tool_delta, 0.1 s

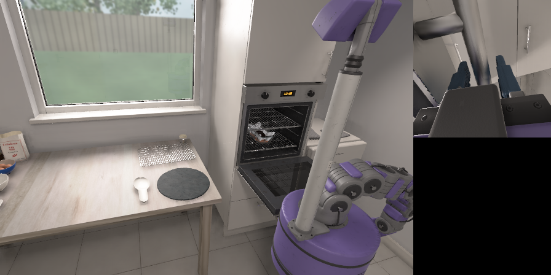R 804 928 1081, -29 16 94, 5 99 -15, 44. Base. Camera 1649, 2 43 90, 100 -4 0

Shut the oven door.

R501500500500500500460 B500500500
